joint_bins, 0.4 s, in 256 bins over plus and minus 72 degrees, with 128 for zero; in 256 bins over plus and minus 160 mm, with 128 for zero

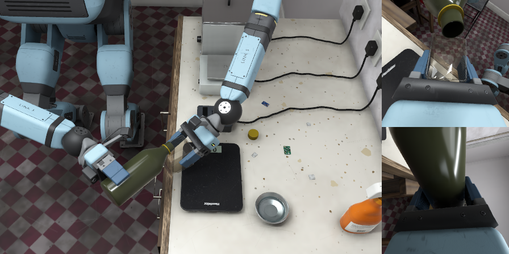R joints 76 -13 -103 58 -33 -28 -149, 686 321 866, 66 75 -4, 4 1 100, 70. L joints 97 79 -125 102 -12 29 -99, 559 449 811, 49 -73 -47, -83 -55 0, 60. Torso joints 170. Camera 1095 494 1670, -59 -1 -81, -3 100 0

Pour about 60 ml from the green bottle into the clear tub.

132 128 124 130 133 126 121 174 128 128 128 128 128 128 128 153 128
